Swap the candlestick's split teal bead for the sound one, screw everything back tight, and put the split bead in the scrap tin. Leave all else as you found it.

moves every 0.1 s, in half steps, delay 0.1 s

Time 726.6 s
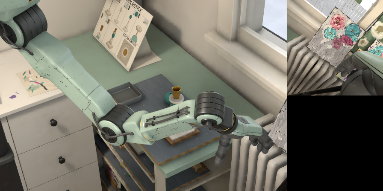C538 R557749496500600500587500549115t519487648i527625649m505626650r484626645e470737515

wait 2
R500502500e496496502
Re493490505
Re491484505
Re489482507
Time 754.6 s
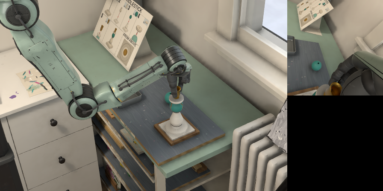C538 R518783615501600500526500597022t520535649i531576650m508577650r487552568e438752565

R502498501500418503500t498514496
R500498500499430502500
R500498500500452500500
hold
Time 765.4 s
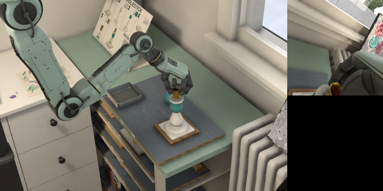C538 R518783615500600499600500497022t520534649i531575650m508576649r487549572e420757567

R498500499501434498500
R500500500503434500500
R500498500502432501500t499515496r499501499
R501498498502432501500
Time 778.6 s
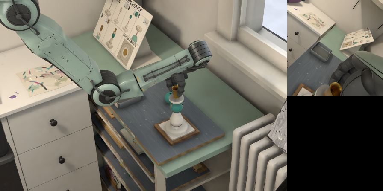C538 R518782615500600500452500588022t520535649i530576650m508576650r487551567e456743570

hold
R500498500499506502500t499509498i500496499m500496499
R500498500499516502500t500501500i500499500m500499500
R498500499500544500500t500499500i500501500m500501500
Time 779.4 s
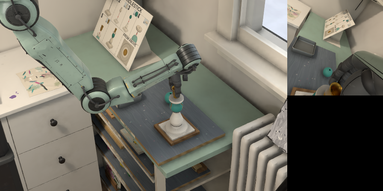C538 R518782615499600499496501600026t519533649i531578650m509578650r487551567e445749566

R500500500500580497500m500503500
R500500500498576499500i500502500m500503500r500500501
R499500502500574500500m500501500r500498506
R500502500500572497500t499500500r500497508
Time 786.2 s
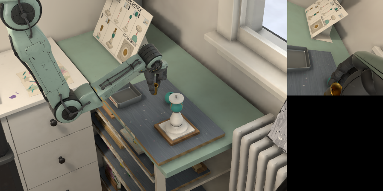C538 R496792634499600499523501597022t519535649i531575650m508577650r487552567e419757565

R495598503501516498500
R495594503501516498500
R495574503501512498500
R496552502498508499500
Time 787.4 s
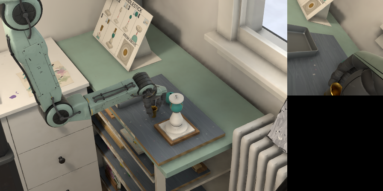C538 R494823635500600500541500591022t519535649i531575650m508577650r487552567e413758562

R500514500t501511497i499495498m500495498
R500508500t501510498i499495499
hold
Rt501509498i499495499
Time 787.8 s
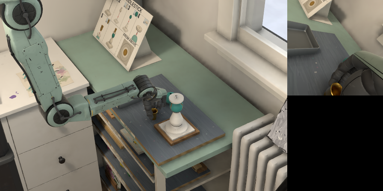C538 R494827635500600500541500591023t519534649i531575650m508577650r487552567e413758562

hold
Rt501507498i499497499m500496499
Rt500502500i500499500m500499500
R500500500500502500500t500499500i500501500m500501500
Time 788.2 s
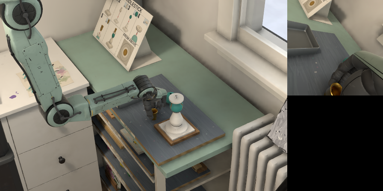C538 R494827635500600500541500591023t519534649i530576650m508577650r487552567e413758562

R500500500500504500500
Ri500501500m500501500
R500498500500502500500t500499500i500501500m500501500
R500494500500504500500t500497500i500503500m500503500
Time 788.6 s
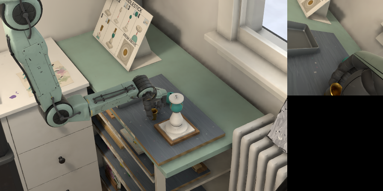C538 R494827635500600500543500590026t519532649i531577650m508578650r487552567e413758562

R500474500t500494500i500508500m500507500r500498503
R498452499t501492500i500510500m500509500r500497507
R500426500t501491500i500511500m500511500r500497508
R501404498500504500500t501491500i500510500m500511500r500499507
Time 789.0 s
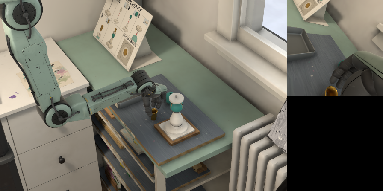C538 R494821635500600500544500590039t519527649i531584650m508585650r487550570e412758562

R505394497499508502500t500490500i500510500m500511500r500500505
R508394493499510502500t500490500i500510500m500509500r500500504
R513394490499512502500
R521398483499516502500
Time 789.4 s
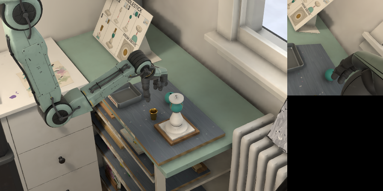C538 R495799634501600500549499587064t519515649i531597650m508599650r487549578e412758562

R542418467499518502500
R562444447499520502500
R574472436499520502500
R577494436500520500500
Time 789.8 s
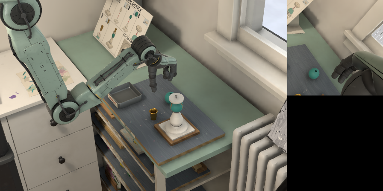C538 R506780625500600500562500579070t519511649i531601650m508601650r487548579e419757564

R561504449500516500500
R542502464498510499500
R521500481
R507500495498502499500
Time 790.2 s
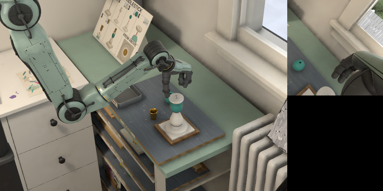C538 R518781615500600500569500572070t519511649i531601650m508601650r487548579e425756564

hold
hold
hold
R500520500
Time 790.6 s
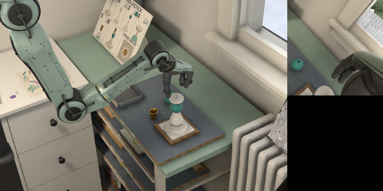C538 R518781615500600500570500572070t519511649i531601650m508601650r487548579e425756564

R500540500
R500546500
R500540500
R498524499
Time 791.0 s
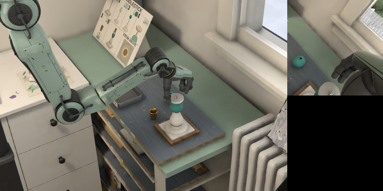C538 R518788615500600500570500572070t519511649i531601650m508601650r487548579e423756563

R498508499
R500500500
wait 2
Rt500502500i500498500m500496500
Rt500506500i500494500m500493500
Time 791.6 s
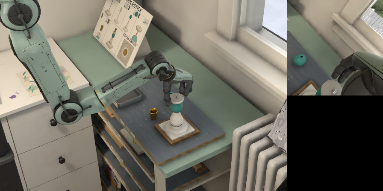C538 R518791615500600500570500572070t519511649i531601650m508601650r487548579e422757563

Rt500509500i500491500m500490500
Rt500510500i500489500m500489500
Rt500510500i500494500m500495500
Rt500498500i500498500m500500499
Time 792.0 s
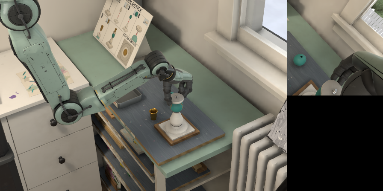C538 R518791615500600500570500572053t520519649i531592650m508591650r487548579e422757563

Rt500503499i500497499m500497499
Rt501508498i499495499m500494498r500500497
Rt501513498i499494499m500493499r500500496
hold
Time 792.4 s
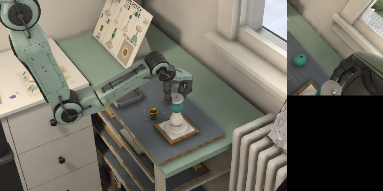C538 R518791615500600500570500572052t519519649i531590650m508590650r487548579e422757563

R500492500t501514498i499493499m500493499r500500497
R500478500t501513498r500500497
R500466500r500500497
R500462500r500501497
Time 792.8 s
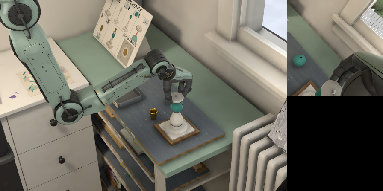C538 R518789615500600500570500572050t520520649i531590650m508590650r487549575e423757563

R491466511r500501497
R476474527500498500500
R460484547500496500500r500501497
R443494565499494502500
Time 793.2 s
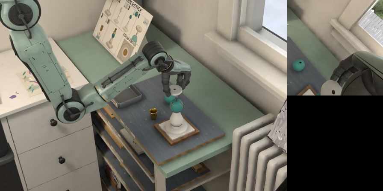C538 R517782617501600500569500572050t520520649i531590650m508590650r487549571e424756564

R437508573499492502500
R440522572502494501500r500502499
R446542564502496501500
R453564552502496501500
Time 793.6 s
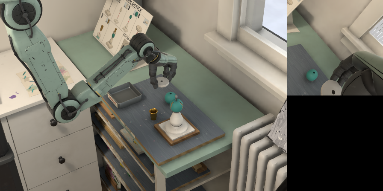C538 R504782631500600499566500575050t520520649i531590650m508589650r487550568e418757566

R462580544
R468588536503498500500
R471590533501498498500
R471590533
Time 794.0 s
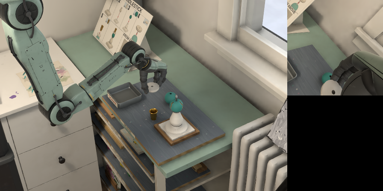C538 R494799643500600499564501577050t520520649i531590650m508589650r487552568e413758564

R472590532
R473586530503498500500
R477574525
R483554518
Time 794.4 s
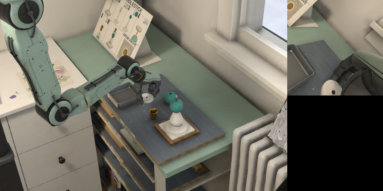C538 R488816650500600499564501577050t520520649i531590650m508589650r487552568e411758564

R491532511
R496514505
hold
hold
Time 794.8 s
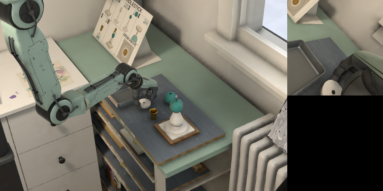C538 R485827653500600500563500578050t520520649i531590650m508589650r487552568e411758565

hold
R500506500t500511499i500494499
R500514500t500510499
R500518500t500509499m500494498
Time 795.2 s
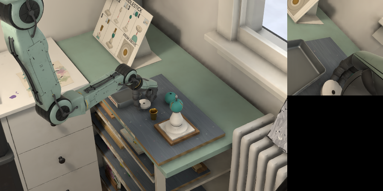C538 R485828653500600500563500578050t520520649i531590650m508589650r487552568e411758565

R502514501i499495500
R500508500t500509499i499496500m500495499
hold
hold
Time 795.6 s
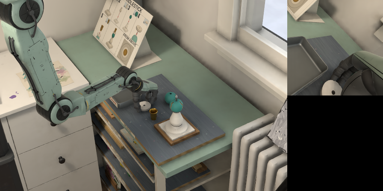C538 R485830653500600500563500578051t520519649i531589650m508589650r487552568e411758565

Rt500506499i500497499m500496499
R500500500500502500500t500502500i500499500m500499500
R500500500500504500500t500499500i500501500m500501500
hold
R500500500500502500500i500501500m500501500
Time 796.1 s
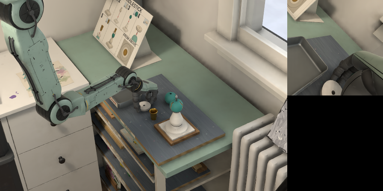C538 R485830653500600500564500577052t519518649i531590650m508590650r487552568e411758565

R500494500500504500500t500499500i500501500m500501500
R500474500t500497500i500503500m500503500
R501452498t500493500i500508500m500508500r500498503
R507426495i500508500m500508500r500497507
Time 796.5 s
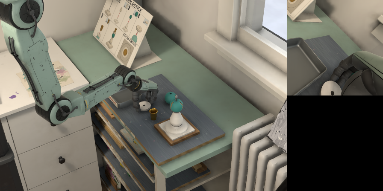C538 R485829653500600500566500575055t519517649i531591650m508591650r487552568e410758565

R512408489t500497500r500497508
R523404475r500499507
R533406462t500501500r500499505
R538408456
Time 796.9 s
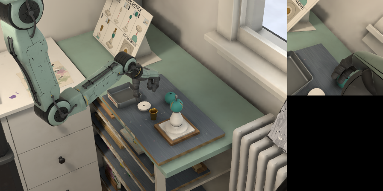C538 R488809650500600501566499575069t519511649i531599650m508599650r487549576e410758564

R541408456r500500502
R543412452
R547420448497502500500
R556440437497504500500
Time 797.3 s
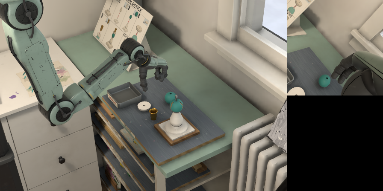C538 R496789640500600501566499575068t519512649i531600650m508600650r487548579e414758565

R564462426
R568482421499504502500
R566496424499506502500
R553502440
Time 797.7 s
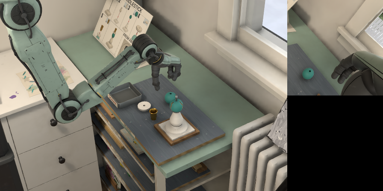C538 R509780625500600501568500573068t519512649i531600650m508600650r487549580e421757565

R535502459498502499500
R519502479
hold
R500500500
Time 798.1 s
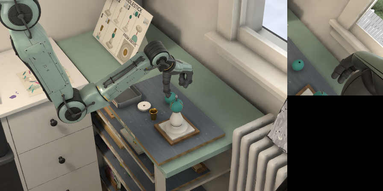C538 R518781615500600500569500572068t519512649i531600650m508600650r487549580e425756564

hold
hold
R500514500
R500530500
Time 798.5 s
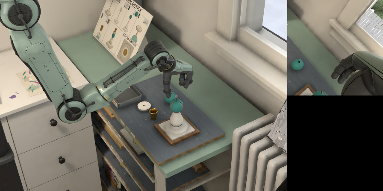C538 R518781615500600500569500572068t519512649i531600650m508600650r487549580e425756564

R500542500
R498546499
R498548499
R500548500
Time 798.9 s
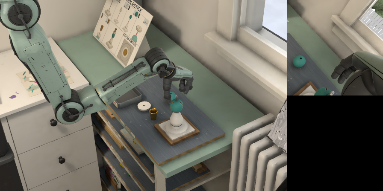C538 R518789615500600500569500572068t519512649i531600650m508600650r487549580e423757563

R500542500
R500532500
R500518500
R498506499
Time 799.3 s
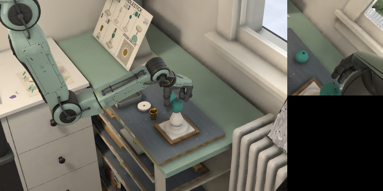C538 R518798615500600500569500572068t519512649i531600650m508600650r487549580e421757563

hold
hold
hold
Rt500504500i500497500m500496500
Rt500507500i500494500m500493500
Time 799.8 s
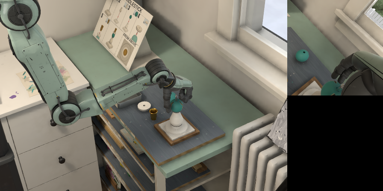C538 R518799615500600500569500572068t519512649i531600650m508600650r487549580e420757562

Rt500510500i500491500m500490500
Rt500511500i500489500m500489500
Rt500510500i500494500m500494500
Rt500498500i500494500m500499500
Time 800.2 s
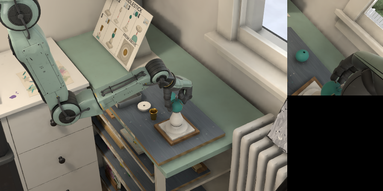C538 R518799615500600500569500572049t519522649i531590650m508589650r487549580e420757562

Rt500501499i499497499m500497499
Rt501506499i499495499m500495498r500500498
Rt501513498i499494499m500493498r500500496
Rt501513498
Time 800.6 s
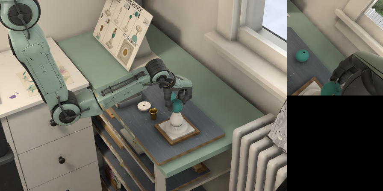C538 R518799615500600500569500572047t519521649i531587650m508588650r487549580e420757562

R500488500t501514498i499493499m500493499r500500496
R500470500t501513498r500500497
R500452500m500493498r500500497
R500444500r500501497
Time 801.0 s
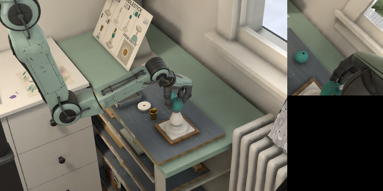C538 R518796615500600500569500572045t519523649i531587650m508587650r487549574e421757563

R500440500
R500438500r500501497
R491446508500498500500
R474458526499494502500r500501497
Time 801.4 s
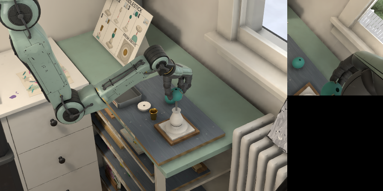C538 R518785615501600500569500572045t519523649i531587650m508587650r487550571e424756564

R455474543499488502500
R439488561500484500500
R428498571502480501500
R424506573502480501500
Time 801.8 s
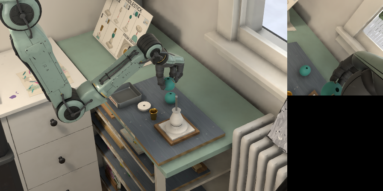C538 R511777622501600500565500576045t519523649i531587650m508587650r487551568e423756565

R428516571502480501500
R429528569502480501500
R433540564502482501500
R437552560502484501500
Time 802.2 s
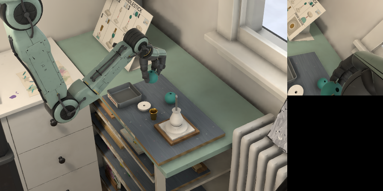C538 R492780640500600500551500586045t519523649i531587650m508587650r487551568e417757566

R439562557502484501500
R444568555502484501500
R444570555502486501500
R445570553503486500500
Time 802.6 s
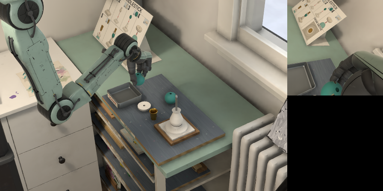C538 R480791651500600499541501591045t519523649i531587650m508587650r487551568e412758565

R446568552503486500500
R447566550502486501500
R455558543503488500500
R467542532503490500500
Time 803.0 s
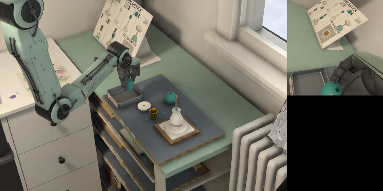C538 R467808664500600499530501595045t519523649i531587650m508587650r487551568e410758566

R479526519
R493512509500498500500
hold
hold
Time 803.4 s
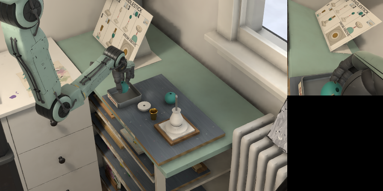C538 R462814669500600499525501597045t519523649i531587650m508587650r487551568e410758568

R500500500502500501500
hold
hold
R486502492
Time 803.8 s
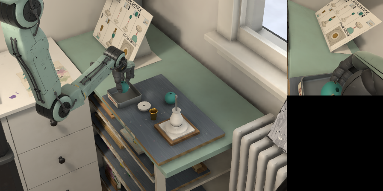C538 R462814669500600500525500597045t519523649i531587650m508587650r487551568e410758568

R471508485
R464518481500498500500
R467528484
R480538489
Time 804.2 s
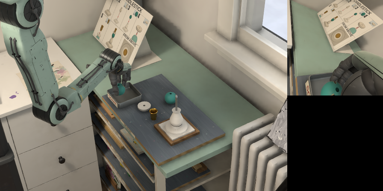C538 R457816666500600500525500597045t519523649i531587650m508587650r487551568e407758564

R495538496
R498534499
R500524500
hold
